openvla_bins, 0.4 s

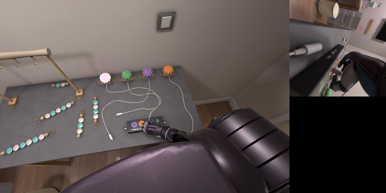R 20 131 707, -26 -53 80, -95 30 -11, 14, tips 14 21 90, 14 58 92, 5 36 62, -8 34 55, -18 33 50. Base. Head -24 62. Camera 1532, 0 -48 -88

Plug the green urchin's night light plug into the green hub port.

134 143 115 121 127 135 50 128 128 128 128 128 128 128 128 128 128 128 128 128 128 128 128 128 128 128 128
